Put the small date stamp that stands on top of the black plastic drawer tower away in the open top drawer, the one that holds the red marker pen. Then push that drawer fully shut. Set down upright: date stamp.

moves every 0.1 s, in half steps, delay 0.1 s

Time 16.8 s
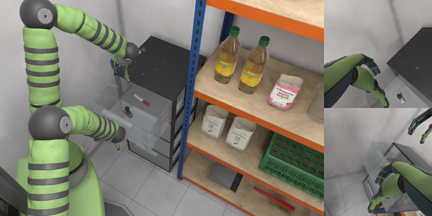C552 R447780421500600500486500599060t515503646i523578644m506579644e428646351 L452738488500600500566500425075t515505644i523415644m506414644e407617433

R531500548
R541498564e550530517
R550498579e551542523
R557498592e542556531
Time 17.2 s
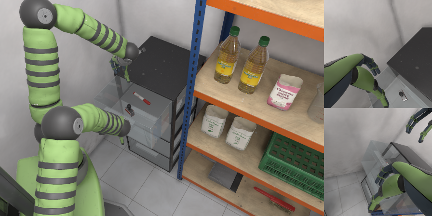C552 R453780431500600499485500599060t515503646i523578644m506577644e436651354 L452738488500600500566500425075t515505644i523415644m506414644e407617433

R560498597e524568537
R562498601m499503500e507580542
R561498600e500590544
R559498596e503596541
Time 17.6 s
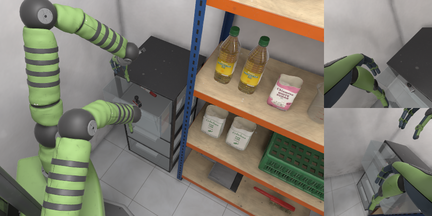C552 R464780448500600499485501599060t515503646i523578644m506577644e440663361 L452738488500600500566500425075t515505644i523415644m506414644e407617433

R553498587503500500500e510596536
R542498569m500503500e516584528
R531498554
R524498540
